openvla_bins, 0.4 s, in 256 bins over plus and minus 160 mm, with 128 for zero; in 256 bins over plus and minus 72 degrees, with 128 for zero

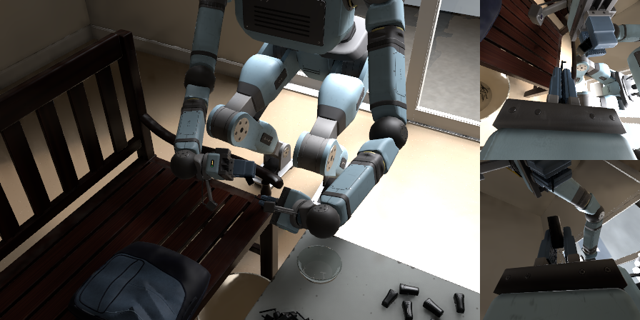R 25 24 1283, 98 7 -21, 19 20 96, 15. L 69 107 1265, -68 -18 71, 39 -91 13, 3. Camera 1131, -4 -78 -63

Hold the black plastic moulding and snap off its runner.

128 128 123 103 127 143 21 134 116 125 138 129 107 0
